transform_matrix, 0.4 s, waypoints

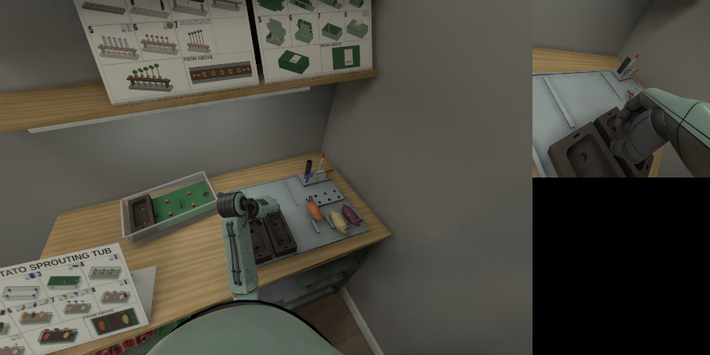R 543 -135 108, 1 -3 -100, 44 -90 3, 25, tips 19 34 148, 31 78 150, 8 79 149, -13 48 80. Base. Camera 108 -22 798, 68 -19 -71, -27 -96 0
matrix: 0.900 0.436 0.007 0.543 0.436 -0.899 -0.035 -0.135 -0.009 0.034 -0.999 0.108; gripper: 0.025; thumb: 0.019 0.034 0.148; index: 0.031 0.078 0.150; middle: 0.008 0.079 0.149; ring: -0.013 0.048 0.080
base: 0.000 0.000 0.000

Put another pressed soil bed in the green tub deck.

matrix: 0.994 0.072 0.079 0.518 0.071 -0.997 0.011 -0.219 0.079 -0.006 -0.997 0.095; thumb: 0.020 0.034 0.148; index: 0.031 0.079 0.150
